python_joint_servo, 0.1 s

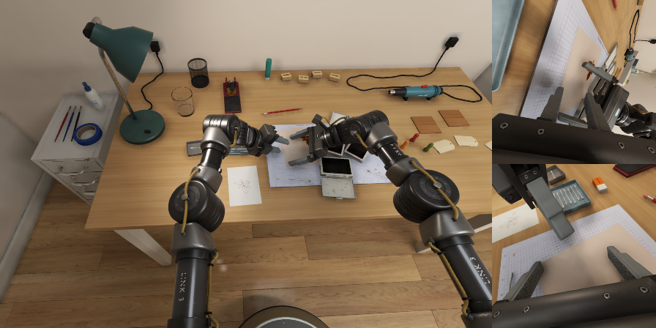R joints 88 3 -95 24 -53 45 -134, 747 -32 771, 14 76 -64, 98 -18 0, 110. L joints 85 6 -70 28 -63 25 -51, 748 16 796, 20 -78 -59, 15 -57 81, 37. Torso joints 507. Camera 226 178 1489, 54 -4 -84, -5 -100 1
right.servo_j([1.544, 0.060, -1.656, 0.418, -0.923, 0.778, -2.339])
right.gripper.move(0.110)
left.servo_j([1.487, 0.099, -1.226, 0.488, -1.095, 0.430, -0.896])
left.gripper.move(0.037)
torso.move(0.507)

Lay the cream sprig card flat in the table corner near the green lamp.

right.servo_j([1.527, 0.036, -1.701, 0.370, -0.897, 0.817, -2.332])
left.servo_j([1.498, 0.054, -1.270, 0.391, -1.088, 0.486, -0.925])
torso.move(0.506)
